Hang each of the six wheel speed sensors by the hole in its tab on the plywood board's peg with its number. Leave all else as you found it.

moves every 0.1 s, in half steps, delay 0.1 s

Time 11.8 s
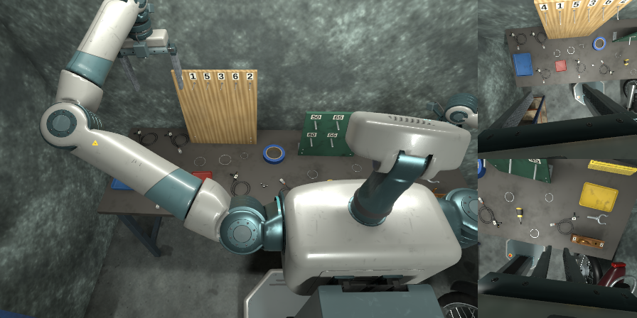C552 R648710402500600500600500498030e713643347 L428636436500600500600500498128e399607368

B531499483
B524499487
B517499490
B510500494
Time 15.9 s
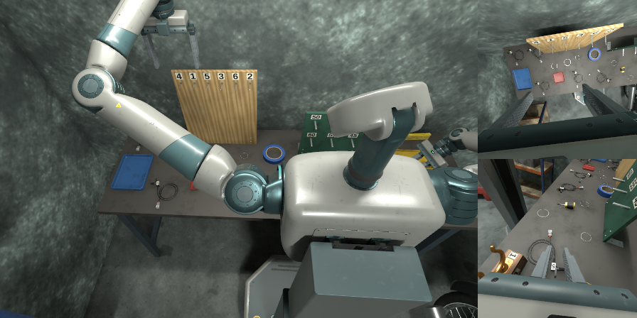C552 R660766423431571486480500598030e710667364 L436636456500600500600500492128e403607387

R499510496
hold
hold
hold
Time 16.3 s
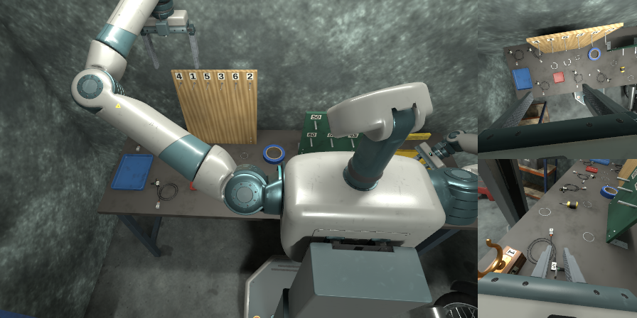C552 R660768423431570486480500598030e710668365 L436636456500600500600500492128e403607387

hold
hold
R500498498
R500498500
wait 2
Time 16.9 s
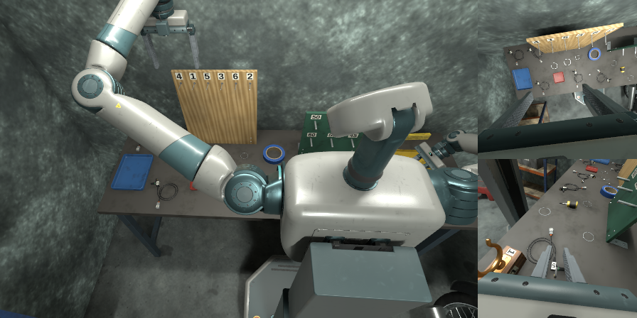C552 R660768423431571486480500598030e710668365 L436636456500600500600500492128e403607387

hold
R507518498
R511538497e487520518
R512550495e485526521
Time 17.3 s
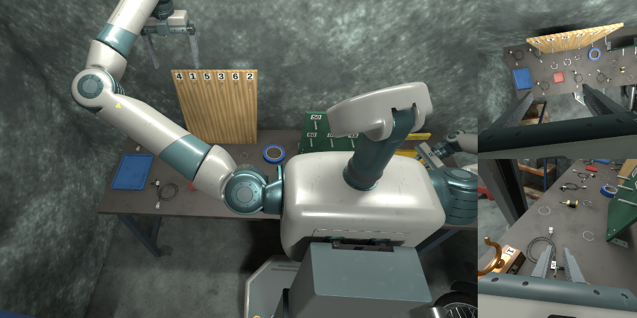C552 R661771423431571486480500598030e709670366 L436636456500600500600500492128e403607387

R507548496e485526521
R503542497
R499534498
R497520497
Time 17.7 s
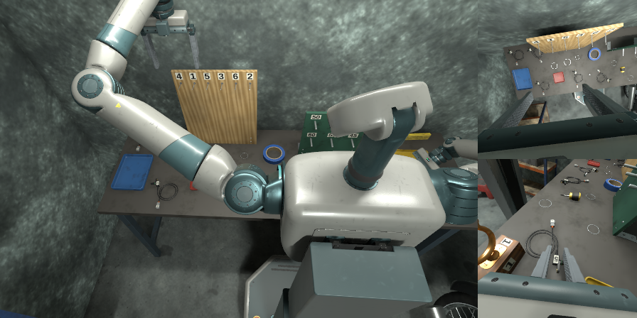C552 R662779423430570485480500598030e706675369 L436636456500600500600500492128e403607387

hold
hold
R500498500500500500470
R500498500
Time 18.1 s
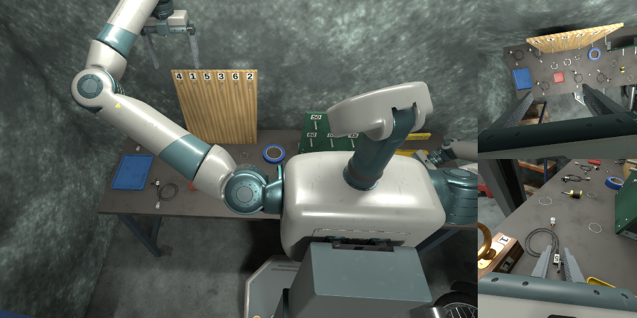C552 R662780423431571486480500598014e706675369 L436636456500600500600500492128e403607387

hold
hold
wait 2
R499474498
R499446498
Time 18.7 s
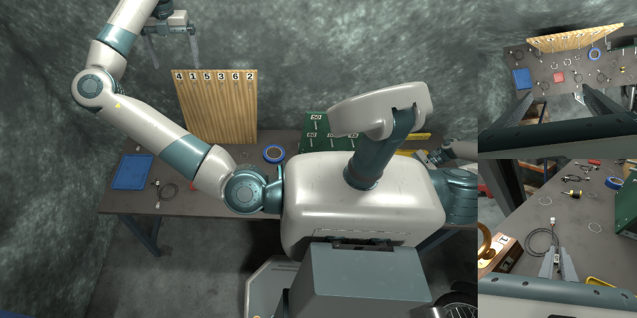C552 R662780423431570485480500598014e706675369 L436636456500600500600500492128e403607387

R497414497501502494500
R493394494500504490500e531432458
R490374491500506484500e533418450
R484360490499506479500
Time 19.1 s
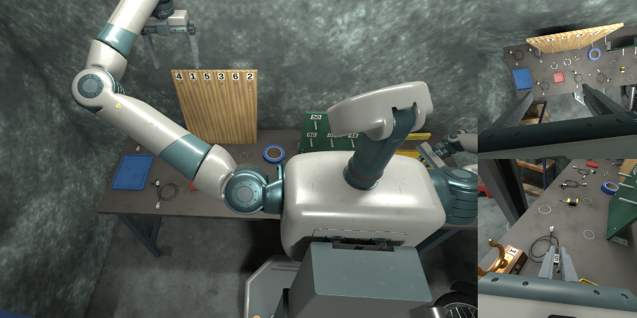C552 R661765423434574487481500598014e710667363 L436636456500600500600500492128e403607387

R480352489496506474500
R480348489497506472500
R481348487495508472500
R481348487495508472500
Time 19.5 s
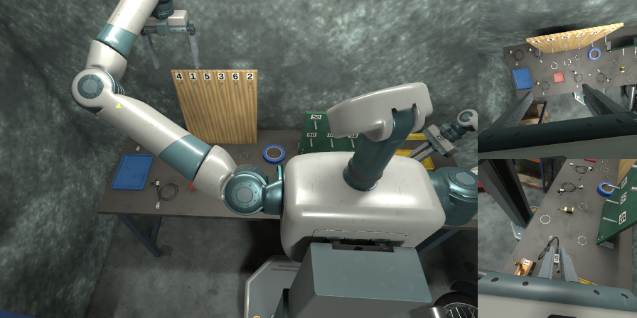C552 R658735421448585489487505599014e716651350 L436636456500600500600500492128e403607387

R481348487495508472500e503458495
R482348487495508472500e498458510
R482348487493508471500e494454525
R481348487493506471500
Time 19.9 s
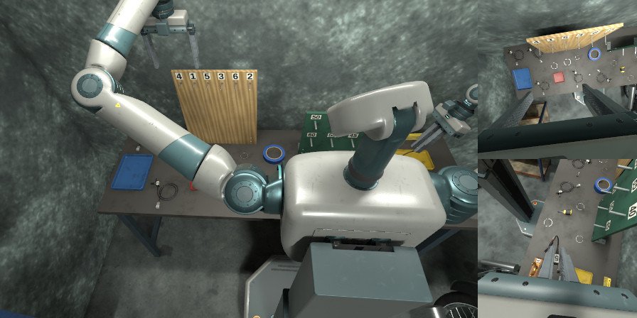C552 R655711419462592490493508599014e717645348 L436636456500600500600500492128e403607387

R481346485491506471500
R481346485490506473500
R483354486490508473500
R483368486491506477500e474434564
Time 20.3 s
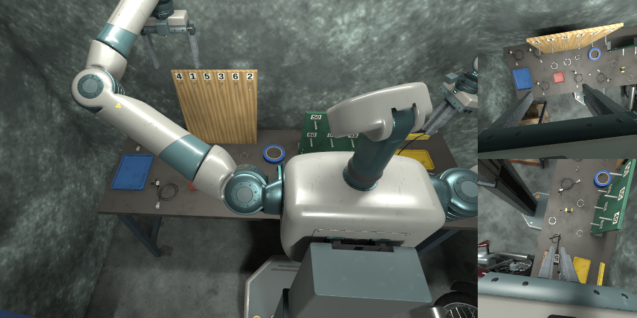C552 R652684417479597488500512599014e715637355 L436636456500600500600500492128e403607387

R486394488492504482500
R490424491493502488500
R493458494496502493500
hold
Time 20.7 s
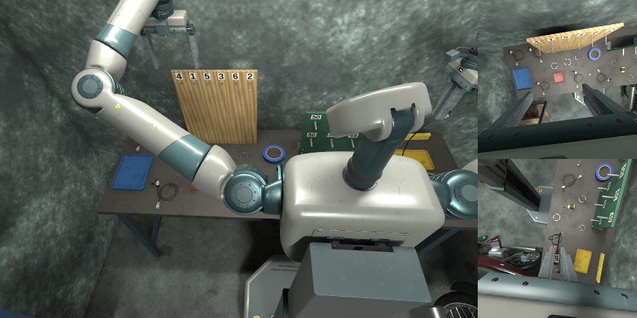C552 R650665415490598484505516599014e710626365 L436636456500600500600500492128e403607387

hold
R501498496
hold
hold
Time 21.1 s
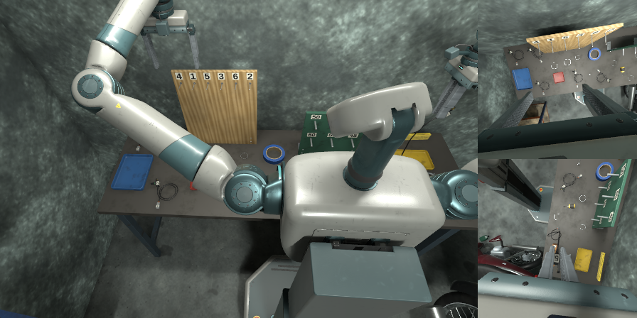C552 R650665415490598484505516599014e710625365 L436636456500600500600500492128e403607387

hold
B501505500
B501513500
B501522500
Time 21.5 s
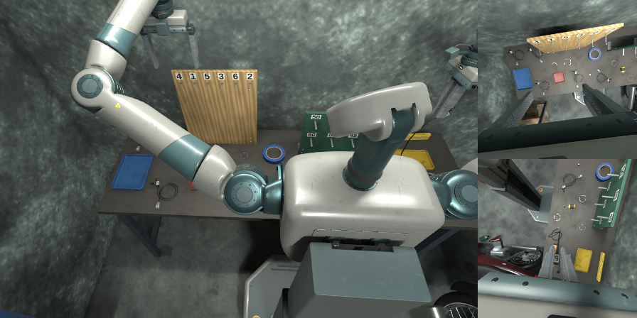C552 R648665415490598484505516599014e708625366 L435636456500600500600500492128e401607388

B501531500
B501540500
B501548501
B501555501
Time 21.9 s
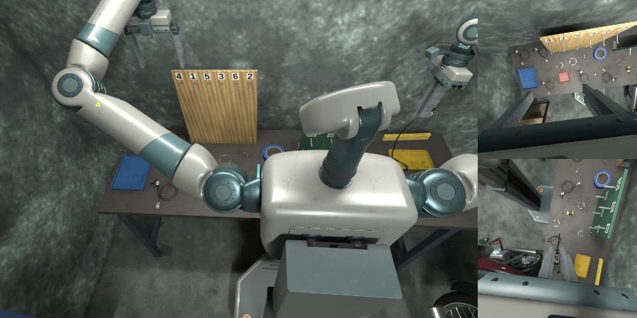C552 R634665417490598484505516599014e697625367 L421636458500600500600500492128e390607389

B501560500
B501563500
B501566501
B502569501
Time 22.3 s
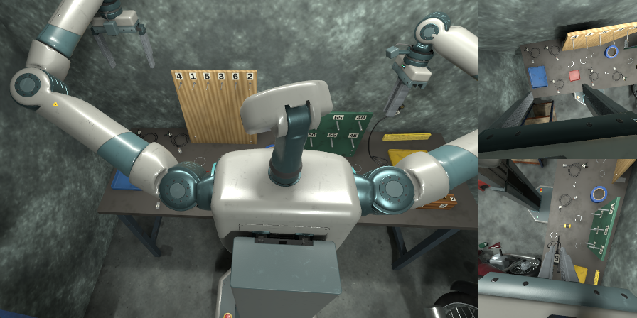C552 R607665419490598484505516599014e671625369 L394636460500600500600500493128e365607391

B502570501
B501569501
B501567501
B502563501
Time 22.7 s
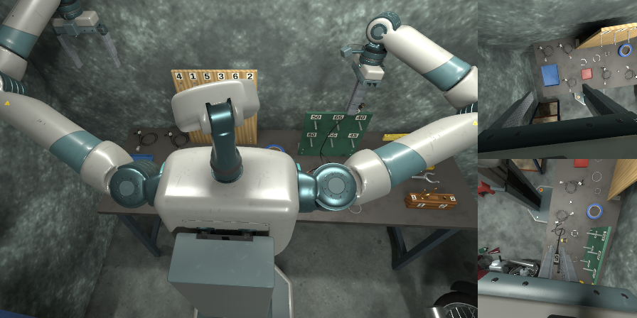C552 R576665423490598484505516599014e641625373 L363636463500600500600500493128e334607393

B502559501
B501553500
B501547500
B501539501
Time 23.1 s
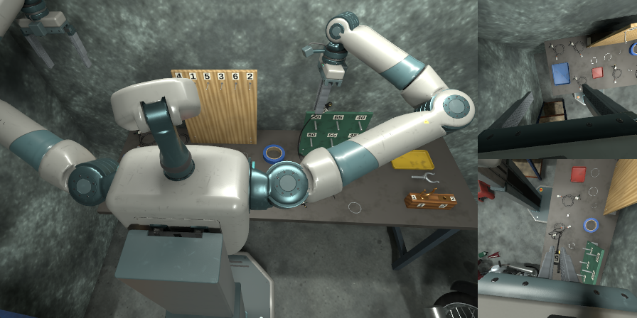C552 R551665425490598484505516599014e615625376 L338637465500600500600500493128e309607395

B501531501
B500521500
B500512500
hold
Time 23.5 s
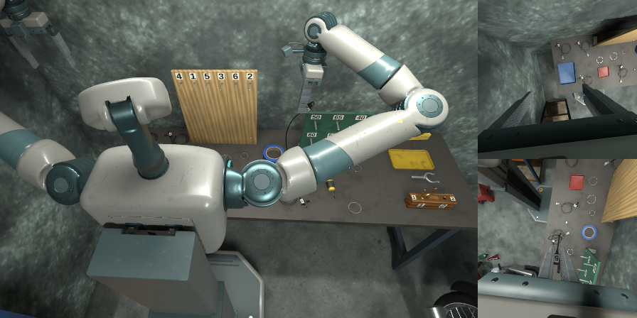C552 R539665427491598484504516599014e602625377 L325637466501600500600499493128e295607397

hold
hold
hold
hold
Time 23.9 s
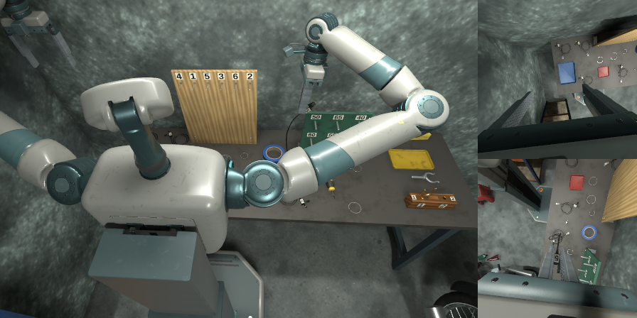C552 R540665426490598484504516599014e601625377 L326636466500600500600500493128e294607397

hold
hold
hold
hold
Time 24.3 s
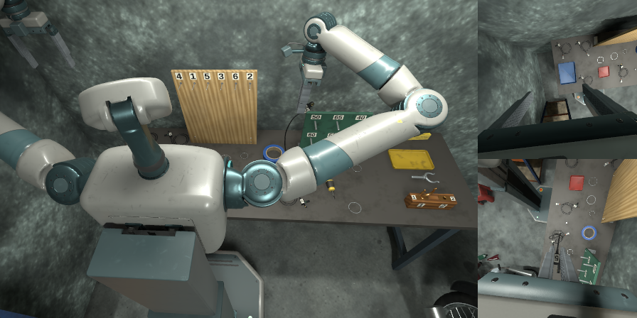C552 R539665427490598484504516599014e600625377 L325636466500600500600500493128e293607397

hold
hold
hold
hold
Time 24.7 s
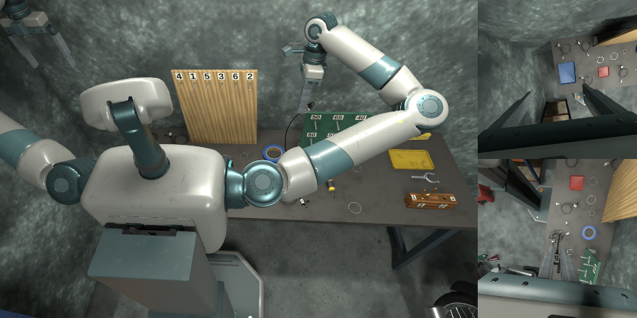C552 R540665427490598484504516599014e600625377 L326636466500600500600500493128e293607397

hold
hold
hold
hold
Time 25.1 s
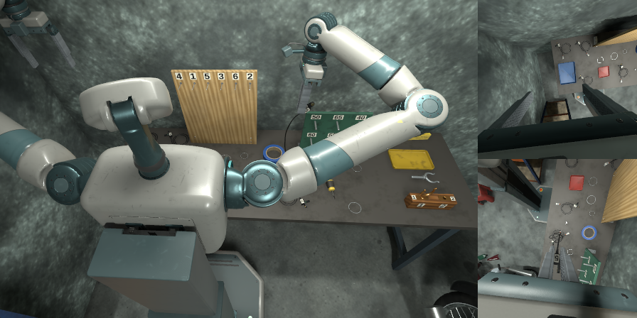C552 R540665427490598484504516599014e600625377 L326636466500600500600500493128e294607397

hold
hold
hold
hold
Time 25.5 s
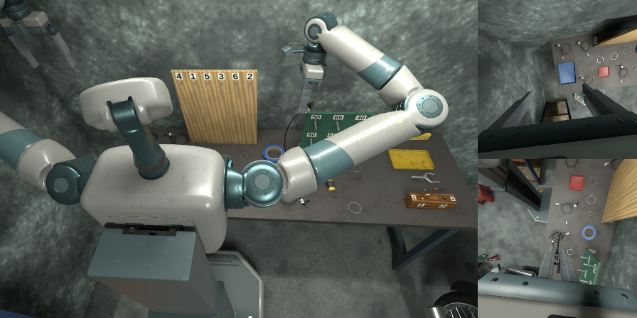C552 R539665427490598484504516599014e600625377 L326636466500600500600500493128e294607397

hold
hold
R478502505
R453506513499500498500
R419510527499500496500
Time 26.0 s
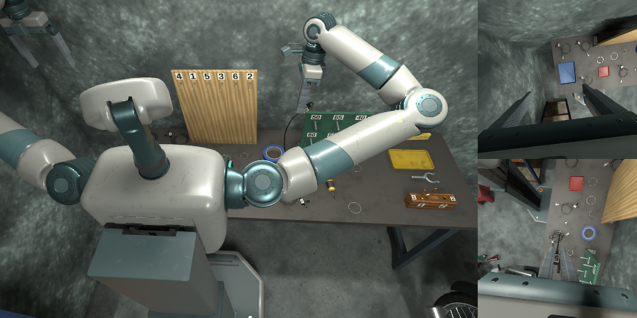C552 R538665427490598484504516599014e600625378 L326636466500600500600500493128e294607397

R394512535500500494500
R374516542500500494500e430464614
R363518544497500495500e416464621
R361518545497500495500e403466622
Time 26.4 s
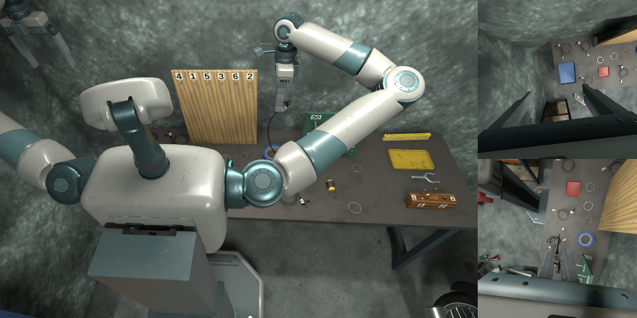C552 R518668434495598483505517598014e591620394 L326636466500600500600500493128e294607397

R361518545499500496500e394472617
R360518547500500494500e385476613
R360518547499500496500e376482607
R360520547499500496500e370486599
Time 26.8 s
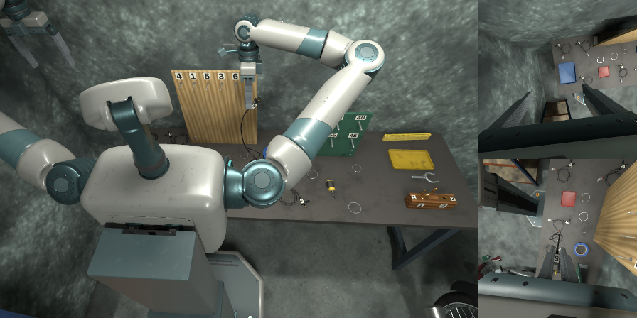C552 R493672442499598481506519598014e572614415 L326636466500600500600500493128e293607397

R360520547499500496500
R360518547500500494500
R362518547500500494500
R370522549e355506560
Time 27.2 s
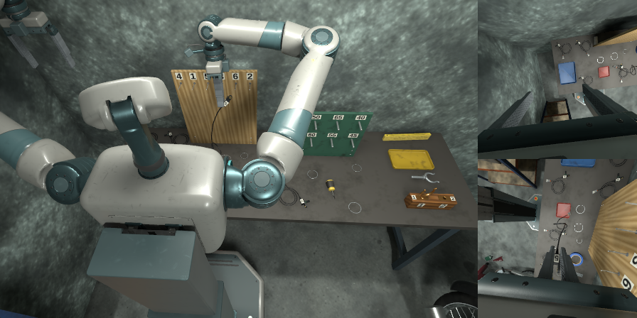C552 R467675451504598479506521598014e547612432 L325636466500600500600500493128e293607396

R383524555501500496500
R411528558
R439530561500500498500
R468534562
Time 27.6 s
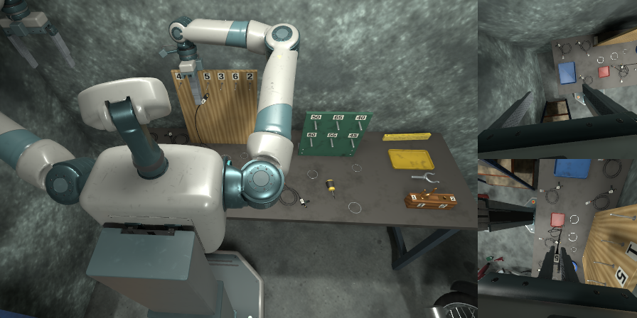C552 R446680461507597478506521597014e522614441 L325636466500600500600500493128e294607397

R486534564
R498532557
R504526549
R505516528
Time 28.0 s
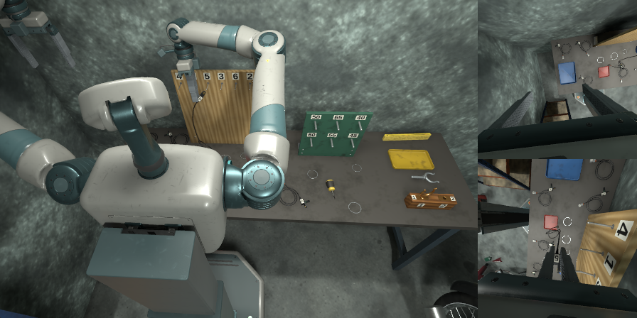C552 R443687472507597478507522597014e513620445 L326636466500600500600500493128e294607397

Re489500501
hold
hold
hold
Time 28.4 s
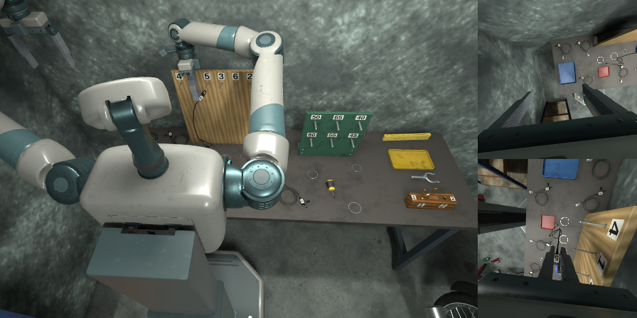C552 R443688475507597479507521598014e512620445 L325636466500600500600500493128e293607396

hold
hold
R503498497
hold
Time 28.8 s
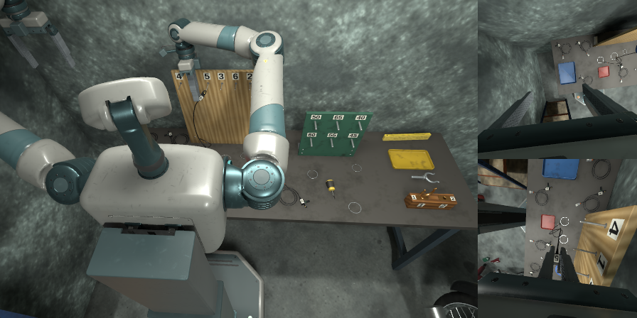C552 R443688475507597479507521598014e512620445 L325636466500600500600500493128e294607396

hold
hold
hold
hold
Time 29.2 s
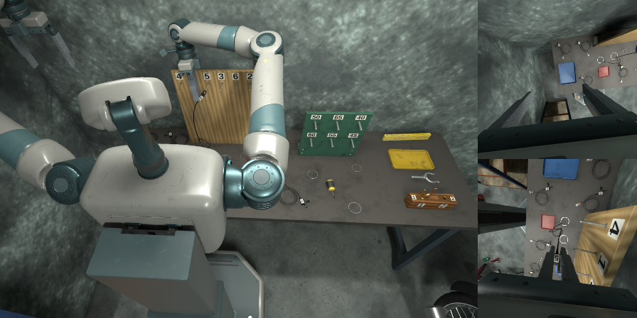C552 R443688475507597479507521598014e512620445 L325636466500600500600500493128e294607396

R504498501
R505500503
R506502508
R506502510
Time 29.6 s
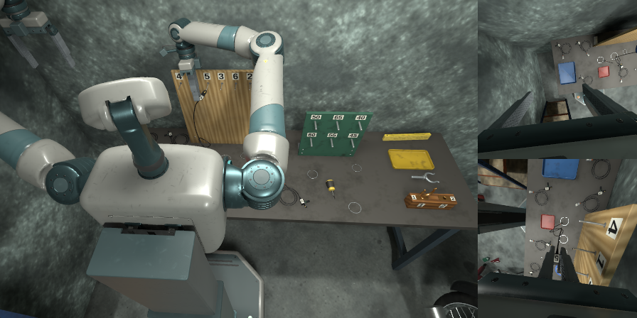C552 R443688476507597478507521598014e512621445 L325636466500600500600500493128e294607396

R506502510
R504500509
R504500509
R504500509
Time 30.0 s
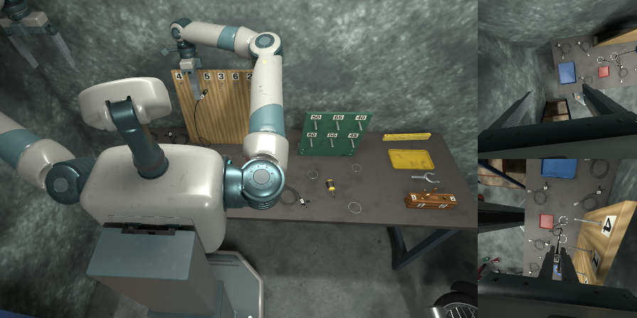C552 R444689478507597478507521598014e511622445 L325636466500600500600500493128e294607396

R504502509
R504504509
R504504509
R504502509502502499500
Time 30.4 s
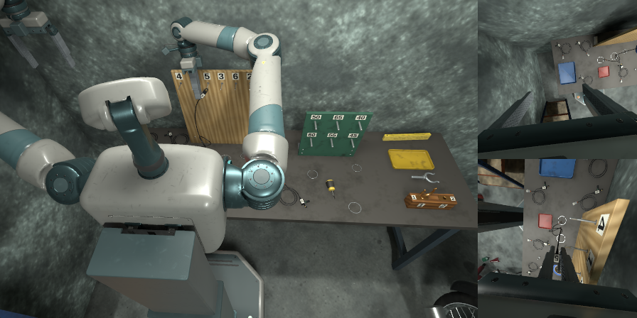C552 R444690480507597478507521598014e510622446 L325636466500600500600500493128e294607396

R504502509505500497500
R504504509508500494500
R506506510513498491500
R505506512515498489500
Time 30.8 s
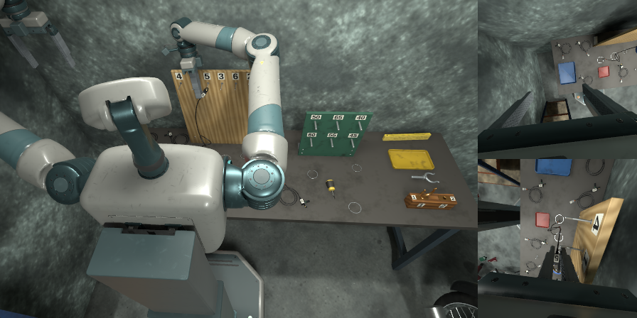C552 R444691482509598481507518598014e509622446 L325636466500600500600500493128e294607396

R507506512518498488500
R507504514520500485500
R507504512522500485500
R506502510520500487500
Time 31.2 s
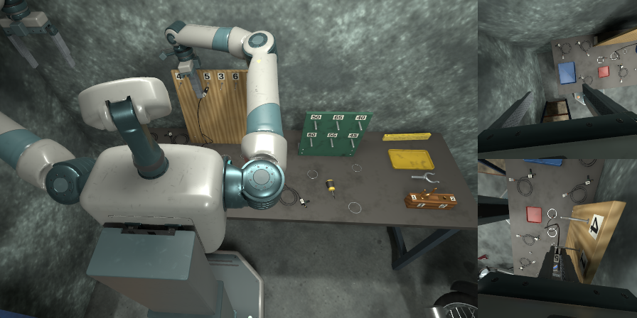C552 R445692485518598493508506600014e507620445 L325636466500600500600500493128e294607396

R505502505513498491500
hold
hold
hold
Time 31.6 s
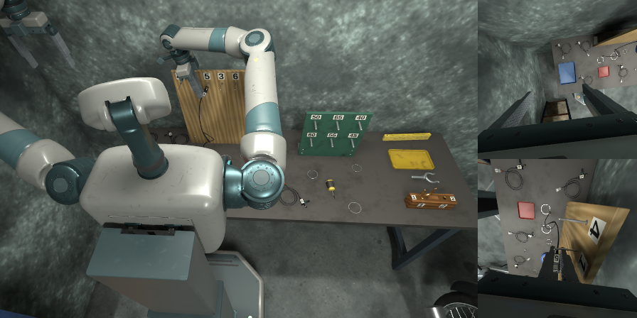C552 R445693487523597500507498600014e505618445 L325636466500600500600500493128e294607397

hold
hold
hold
hold
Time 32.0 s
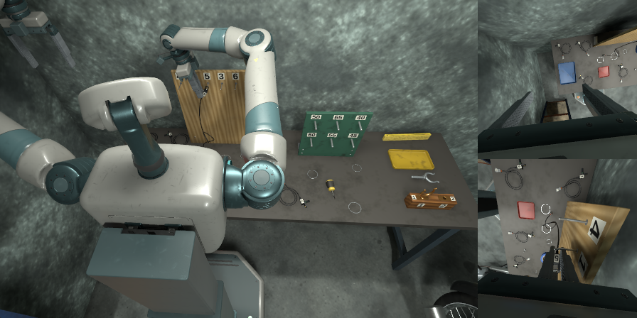C552 R446693487523597500507498600014e505618445 L325636466500600500600500493128e294607397

hold
hold
hold
hold
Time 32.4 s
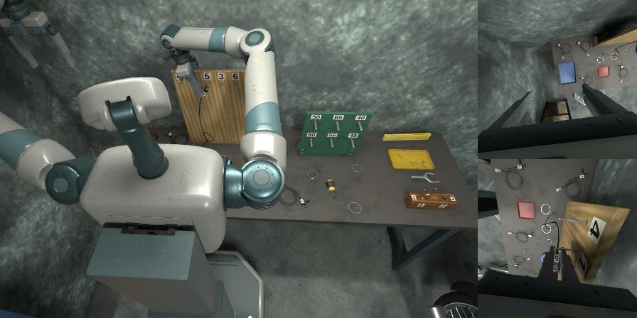C552 R445693487523597500507498600014e505618445 L325636466500600500600500493128e294607396

hold
hold
hold
hold
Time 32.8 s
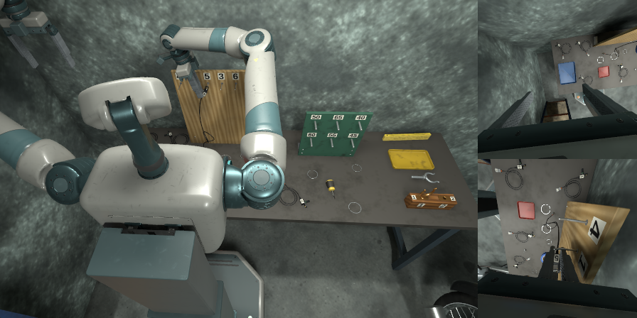C552 R445693487523597500507498600014e505618445 L325636466500600500600500493128e294607396

hold
hold
hold
hold
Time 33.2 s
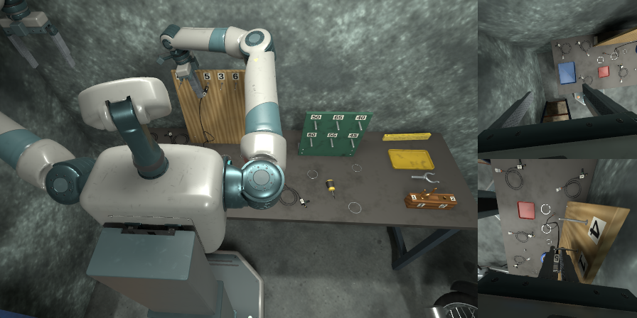C552 R446693487523597500507498600014e505618445 L325636466500600500600500493128e294607396

hold
hold
hold
hold
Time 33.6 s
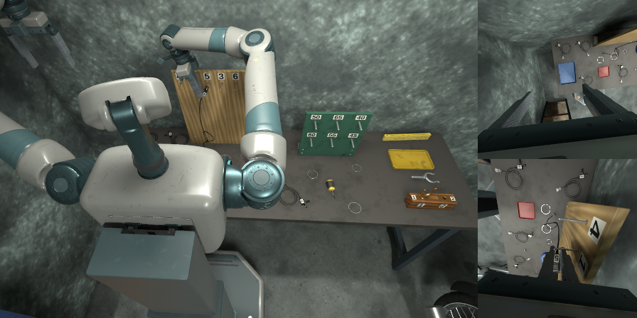C552 R446693487523597500507498600014e505618445 L325636466500600500600500493128e294607396

hold
hold
hold
hold
